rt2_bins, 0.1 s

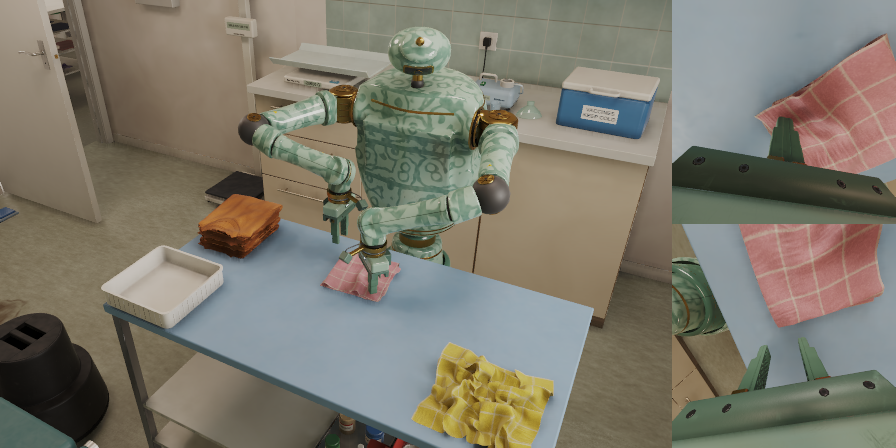R 355 -105 72, 0 0 -100, 100 1 0, 40. L 478 64 22, -1 0 -100, -70 -72 1, 0. Base. Camera 1613 611 1001, -74 -43 -52, -49 87 -2

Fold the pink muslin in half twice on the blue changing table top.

0 128 128 128 128 128 128 162 131 124 133 128 128 141 209 128 128 128
